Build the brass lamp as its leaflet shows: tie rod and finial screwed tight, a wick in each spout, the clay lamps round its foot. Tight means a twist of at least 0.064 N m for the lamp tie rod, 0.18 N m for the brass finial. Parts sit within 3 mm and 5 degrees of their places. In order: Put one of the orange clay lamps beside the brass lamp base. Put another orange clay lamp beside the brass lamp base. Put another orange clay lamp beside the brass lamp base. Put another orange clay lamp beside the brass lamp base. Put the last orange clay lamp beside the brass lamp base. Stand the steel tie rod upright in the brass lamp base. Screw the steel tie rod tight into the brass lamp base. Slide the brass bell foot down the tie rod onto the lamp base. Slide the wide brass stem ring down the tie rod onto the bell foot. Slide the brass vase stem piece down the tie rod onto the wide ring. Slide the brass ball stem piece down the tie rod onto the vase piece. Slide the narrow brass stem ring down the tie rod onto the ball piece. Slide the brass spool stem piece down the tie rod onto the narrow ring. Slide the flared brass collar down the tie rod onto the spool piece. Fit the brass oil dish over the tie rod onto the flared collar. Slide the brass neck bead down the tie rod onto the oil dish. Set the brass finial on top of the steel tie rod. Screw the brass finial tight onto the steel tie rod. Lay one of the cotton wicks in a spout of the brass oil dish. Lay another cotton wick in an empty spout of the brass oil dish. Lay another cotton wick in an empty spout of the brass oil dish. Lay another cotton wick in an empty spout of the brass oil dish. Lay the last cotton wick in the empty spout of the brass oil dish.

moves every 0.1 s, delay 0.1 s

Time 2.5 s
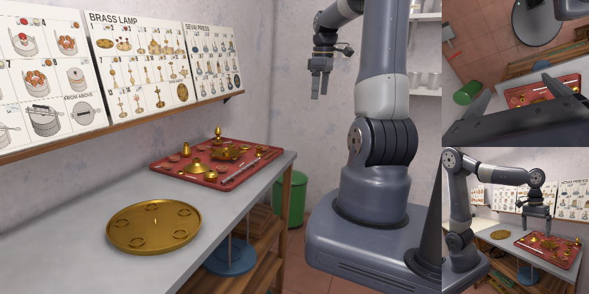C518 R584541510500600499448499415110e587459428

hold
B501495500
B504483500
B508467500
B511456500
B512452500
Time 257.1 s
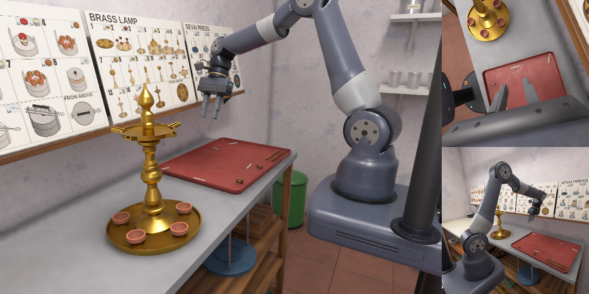C518 R491558501478591466417500556034e561469466

R518523553495512505500
R518524553495512504500
R519525553495512505500
R518524553495512505500
R518524554496513505500
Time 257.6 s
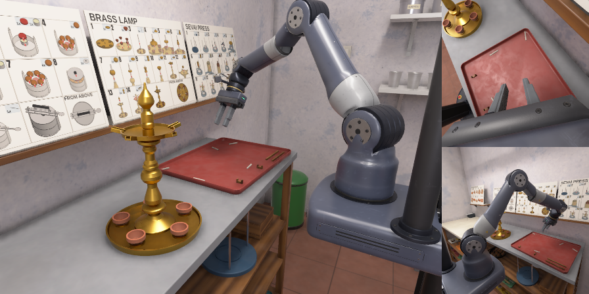C518 R501572531461585464432500573034e563480486

R518524553496513506500
R519524554496512506500
R518524554497512506500
R518524555497513507500
R517523552497512507500
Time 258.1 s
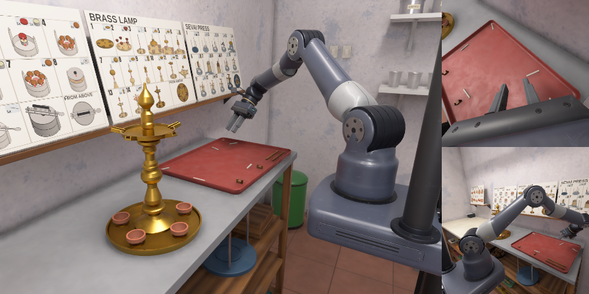C518 R512587564442576469453501588034e570503511

R517522550498511506500
R513517541499509505500
R509512529499507504500
R505506515500504502500
hold
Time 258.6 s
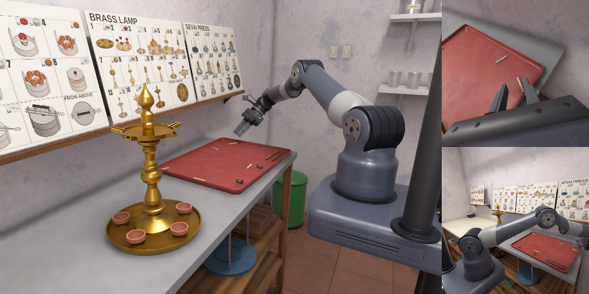C518 R518596583433570475466501594034e575522520

hold
hold
hold
hold
R499499498
hold
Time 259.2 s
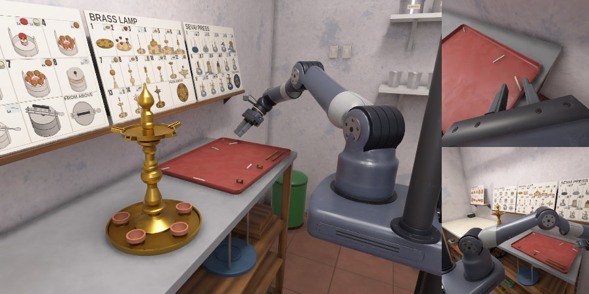C518 R518596584432570476467500594034e576523521

hold
R500499499
hold
R500499499500500500486
hold
R500500498
R495503497
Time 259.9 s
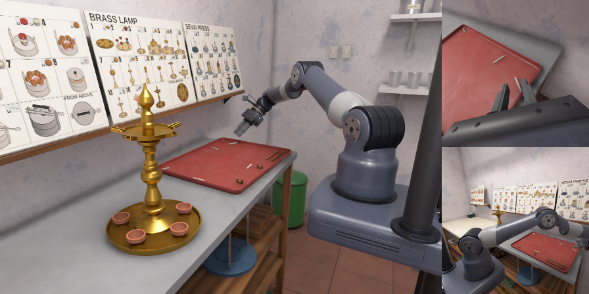C518 R518596584432570476467500594020e575523521

R488507495
R483512493
R482515493
R487515495
R494512497
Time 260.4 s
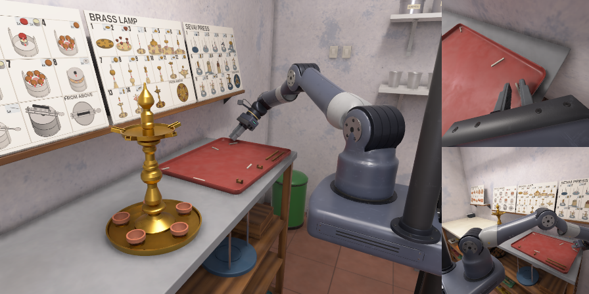C518 R511601581432570476467500594020e572525520

R499506498
hold
hold
R500498500500500500480
hold
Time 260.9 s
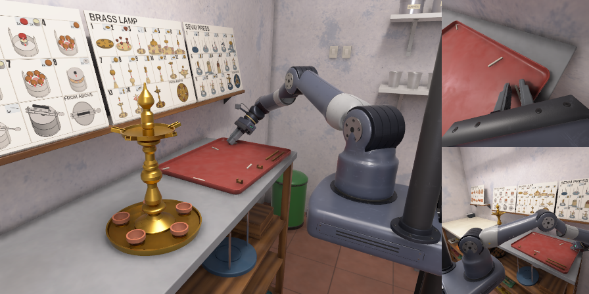C518 R510605580432570476467500594019e571527521

R501499499
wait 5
R501500499
hold
hold
R501492498
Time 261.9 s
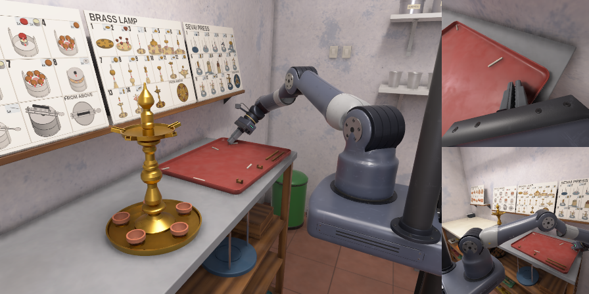C518 R510604581432570476467500594005e571527521

R500482494
R496471483500499500500
R492467469500498499500
R489469456501497498500
R487472447501496497500
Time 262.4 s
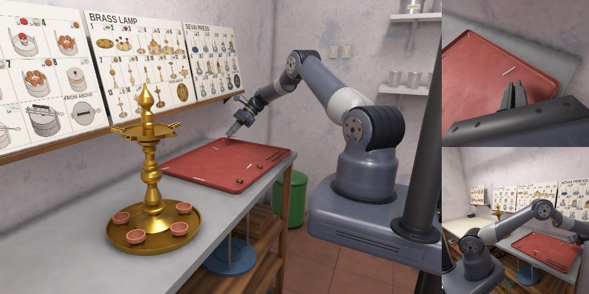C518 R507591569434571475465500594005e569508513

R486473443501496497500
R486473443501497497500
R486473442501497498500
R486473443501496498500
R486474445500496497500
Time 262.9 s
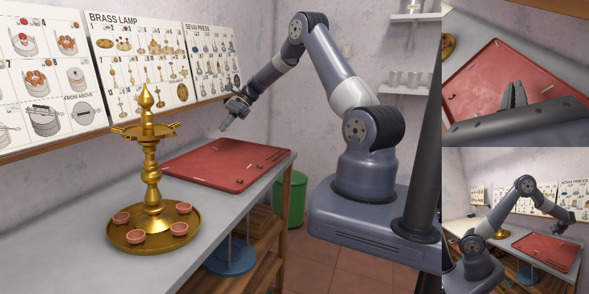C518 R500578541438574474460499592005e566487496

R486474445500497497500
R486473443501497498500
R486473444501497498500
R487474445501496498500
R487474445501496498500
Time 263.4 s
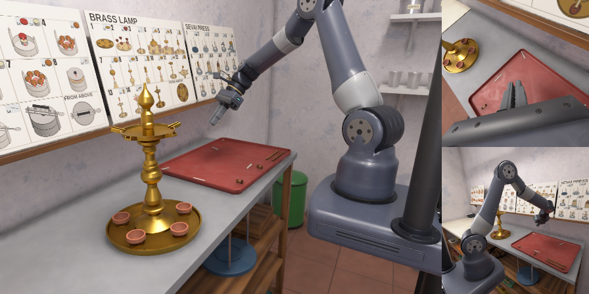C518 R491564511444578472455500589005e567470474

R486473444501497497500
R486473444501497497500
R486473444501496498500
R487474444501496498500
R487474444501497498500
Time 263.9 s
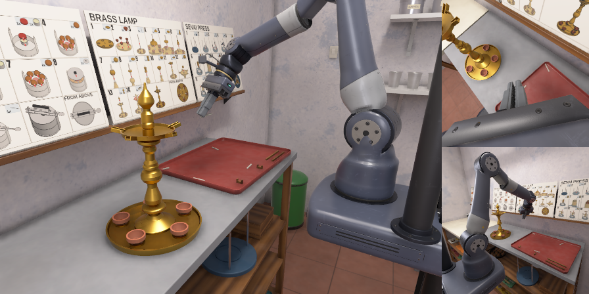C518 R483548477450581470448499586005e574461451

R487474445500497498500
R486477444500497498500
R486481444501496498500
R485486442501496498500
R485493441501497498500
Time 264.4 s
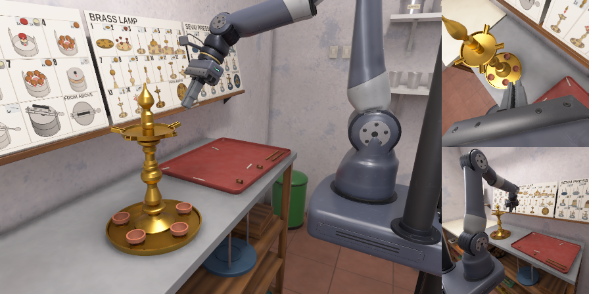C518 R475538449455584470444500583005e577459442

R486501443501497498500
R487505449501497498500
R490506461500497499500
R494504478500498500500
R498503490
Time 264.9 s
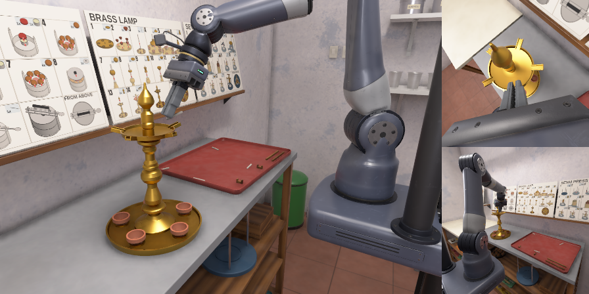C518 R468539422460586469439500580005e573459437

hold
hold
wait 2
R501499501
R501499502
hold
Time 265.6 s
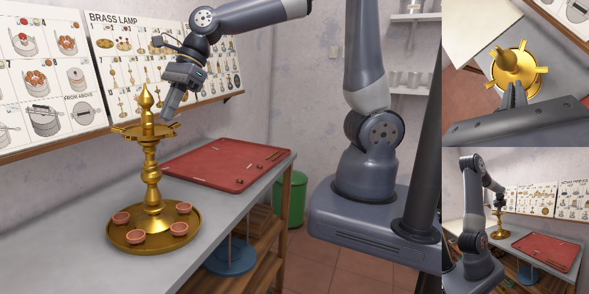C518 R468540421460586469439500579005e572460436

R501499502
hold
hold
R498506498
R496511497
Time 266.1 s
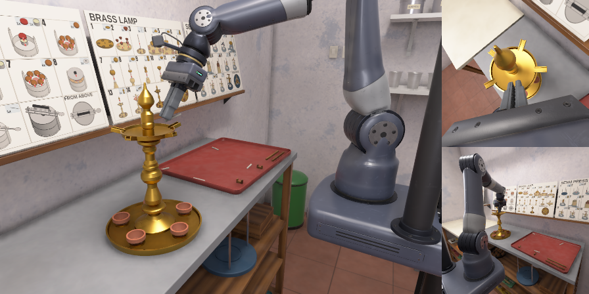C518 R468540421460586469439500579005e571460436

R497513498
R500510500
R501506500
hold
hold
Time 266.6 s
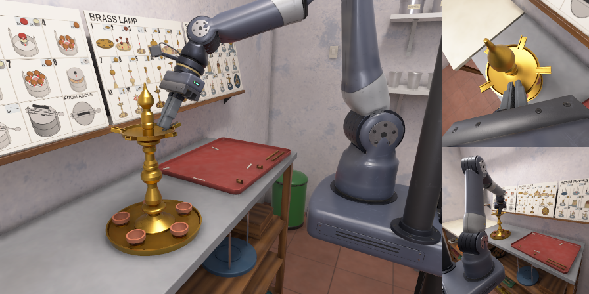C518 R467545421460586469439500579005e569461436

R501500500500500500514
R501500500500500500508
hold
hold
R502496502
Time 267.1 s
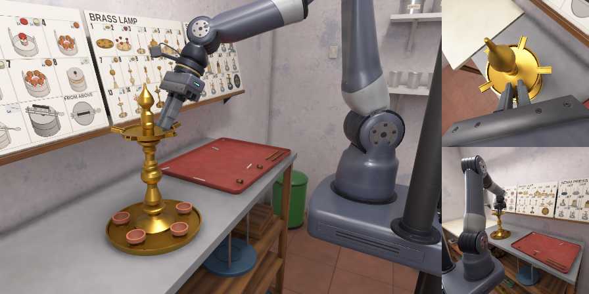C518 R467545420460586470439500579013e569461436

R505489505
R514482512501498498500
R525478521503494496500
R533484531505489495522
R538496542508484492500
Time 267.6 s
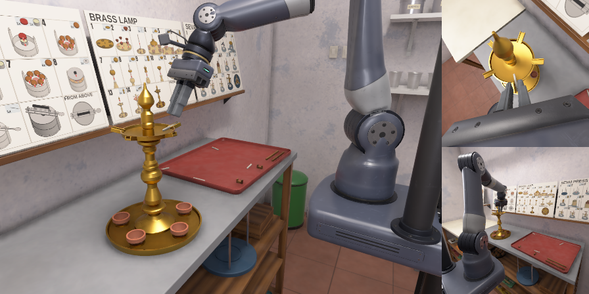C518 R476537429466589470432499574016e577458437

R534510549510481490500
R524519554511480491500
R515524557512481492500
R510527559512482493500
R507528559512482494500
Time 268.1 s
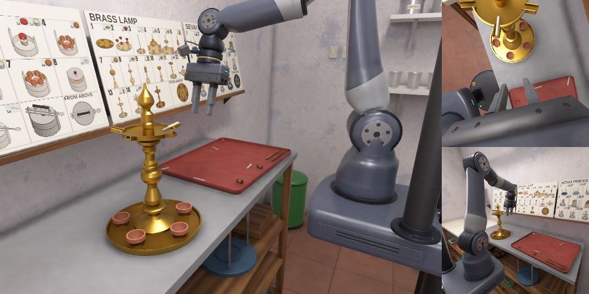C518 R488547458489598481411499546035e570460444

R505528559512482494500
R505528560513482495500
R504527560513482497500
R504526559513483498500
R504527561513482498500
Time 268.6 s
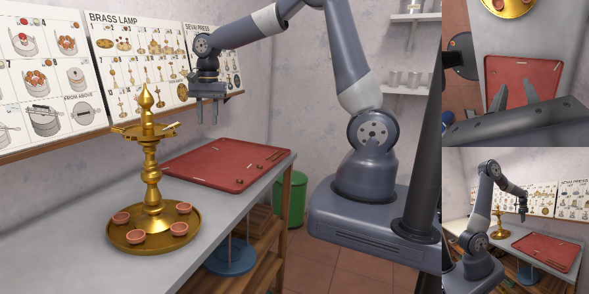C518 R490560487500600499401500517035e561465452

R504526559513483499500
R503527560514482500500
R502527560514482502500
R502526558513482502500
R502525558513482503500
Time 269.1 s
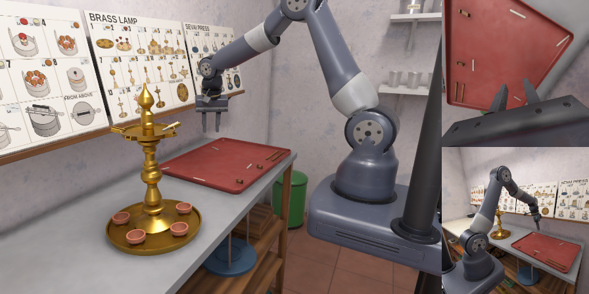C518 R492574519496598522401500484035e554472463

R501525559513482504500
R501525558513482505500
R500525559513482505500
R500524556512483506500
R500523553511484507500
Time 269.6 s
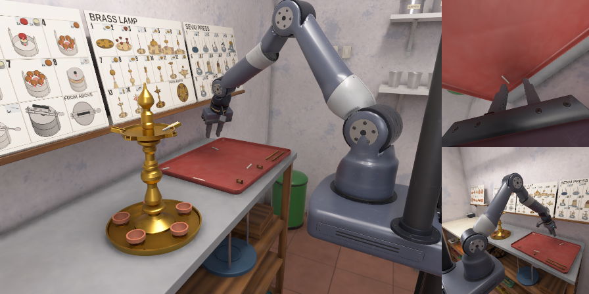C518 R492590554477589540414500449035e551483482

R501518543509487506500
R501512529506491504500
R500507516504494502500
R500503506
hold
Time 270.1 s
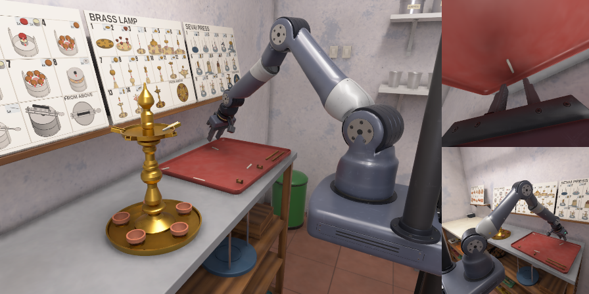C518 R492596568465583543423501437035e552491491

hold
hold
hold
R501499499
R501499498
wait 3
R500504500500500501484
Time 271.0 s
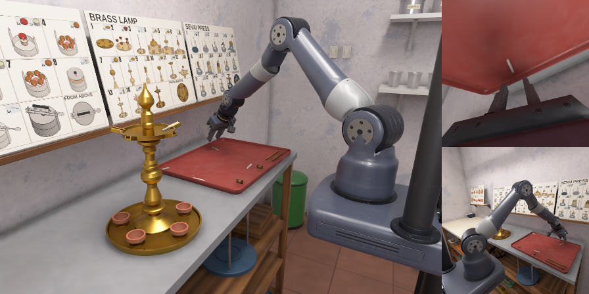C518 R492596567465583544423501437035e552491491

R499509501
R499515503
R499517503500501500500
R500514501
R500510500
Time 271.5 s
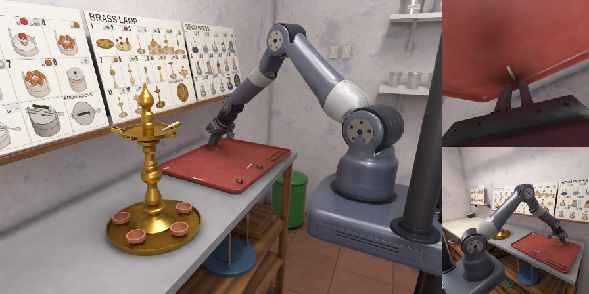C518 R491603568465583544422500437019e550495494

R500504500
hold
hold
R501499499500500500482
hold
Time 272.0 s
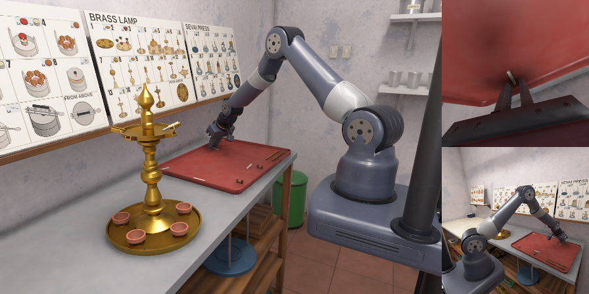C518 R491605569465583544422500437018e549497495

hold
hold
hold
hold
R500491499500499500500
R499482495500497500500
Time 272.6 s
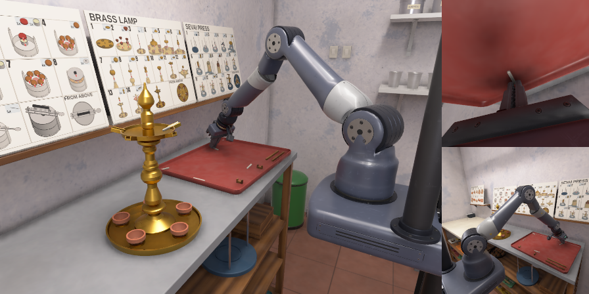C518 R491605568465583544422500437004e549497495

R496473483499491499500
R492467470499484499500
R488466457499477498500
R485470447498472497500
R484471442498469497500
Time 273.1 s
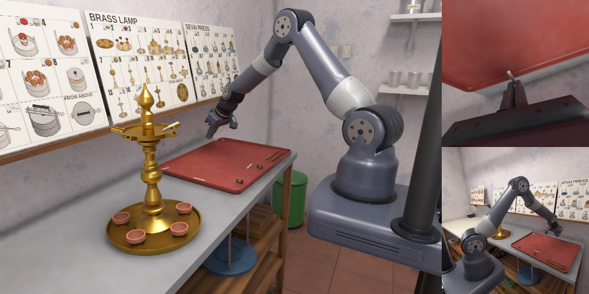C518 R487589554456584531443501418004e553486487

R485472443498469498500
R485471442498469498500
R486472443499469497500
R487471442500468497500
R487471442500468497500
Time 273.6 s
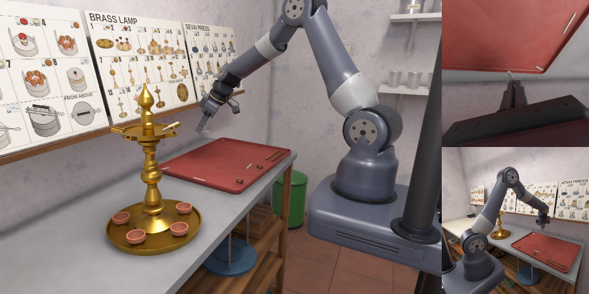C518 R477572520451587499503501400004e557473471

R488472444500469496500
R488472443500469496500
R489472444500470497500
R489472445501470497500
R489471444502469497500
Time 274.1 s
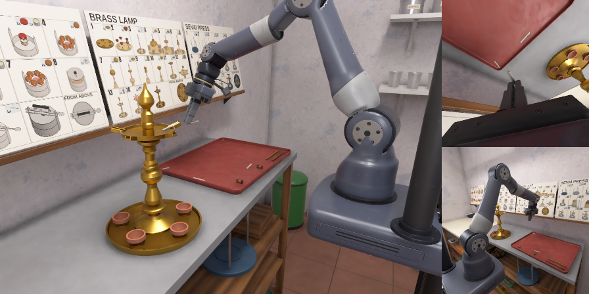C518 R471557489464590476557500418004e557469461

R489471444502469498500
R489471445502469498500
R490473448502469498500
R489475446502469498500
R489477445502468499500
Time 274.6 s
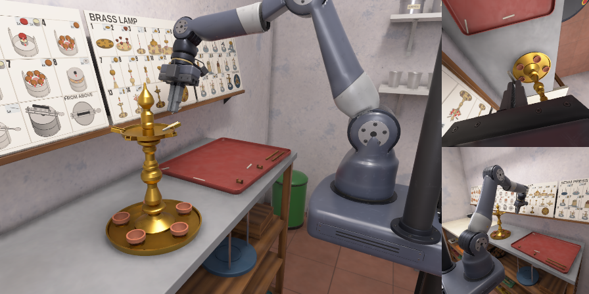C518 R464542459486593465593500463004e551470451

R489484445503468499500
R489491445503468500500
R489499448503469500500
R491504454502472500500
R493506466501480500500
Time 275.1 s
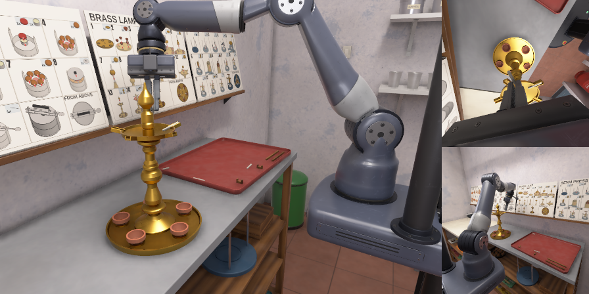C518 R458539431507595469598499521004e538477441

R496505478501487501500
R499502491500494501500
R501500498
hold
hold
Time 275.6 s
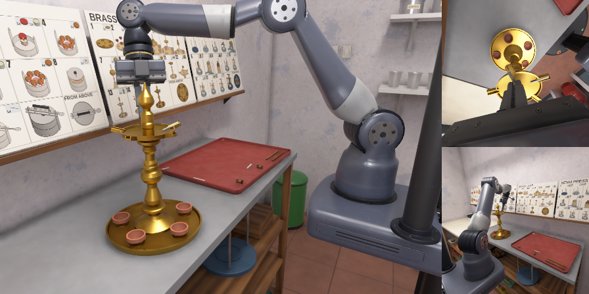C518 R456540425510595470594500533004e535480438

hold
hold
R502499501
R502498502
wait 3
R503506498
R503512496
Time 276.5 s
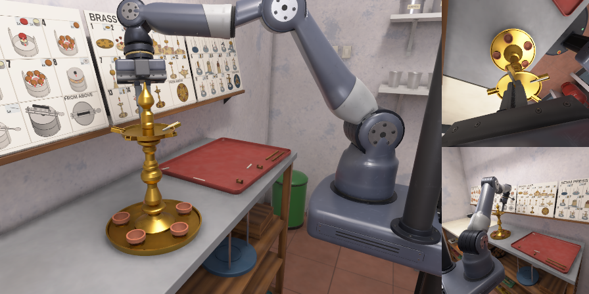C518 R456540425510595470594500533004e535479438

R503512496
R502510498
R502505500
hold
hold
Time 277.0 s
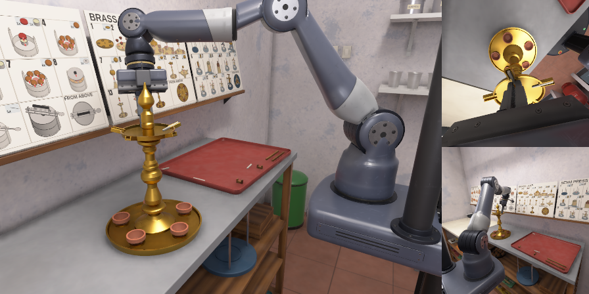C518 R457546423510595470594500533004e536479438

R501500501500500500515
R501500501500500500509
hold
R502499500
R501495502
R500488505
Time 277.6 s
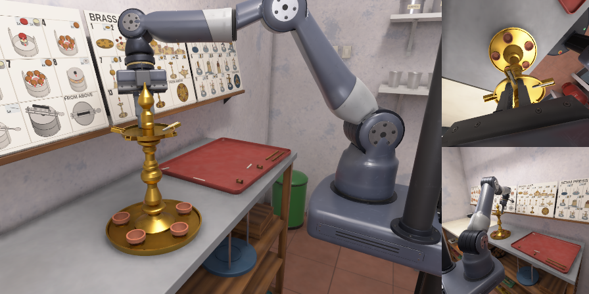C518 R457546424510595470594500533013e535479438

R500479512501499501500
R503469521503498501500
R508471527506496502521
R514483530510493504500
R518502530511491505500
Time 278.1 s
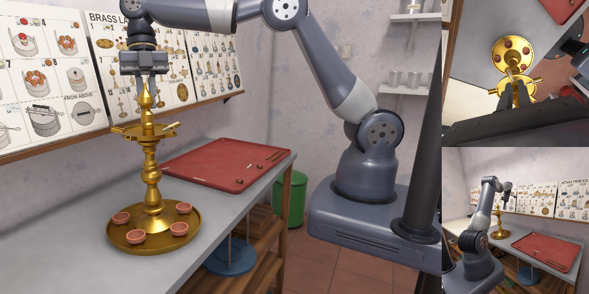C518 R458534433509597477593500537022e539476440

R518522529511492505500
R517537530511492505500
R518545532511491506500
R519547533512491507500
R519548533512491508500
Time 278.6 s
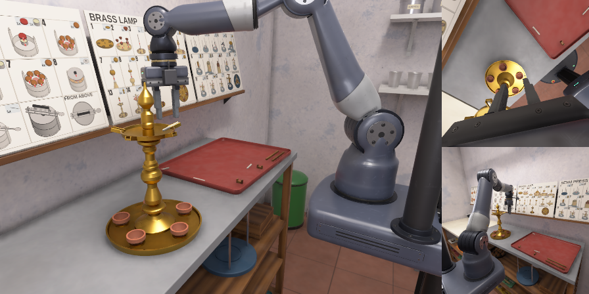C518 R467548448502600496586500551034e548470441

R519547533512490508500
R519547534512490509500
R518546533511491509500
R518548533510491510500
R517547532510491510500
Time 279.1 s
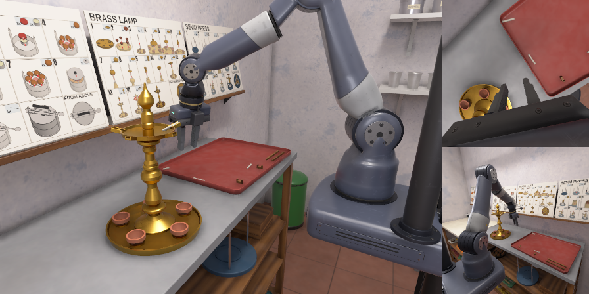C518 R478577468484597518574500567034e553468445

R516543530510492509500
R513534524508493507500
R509524516505495505500
R505513509502497504500
hold
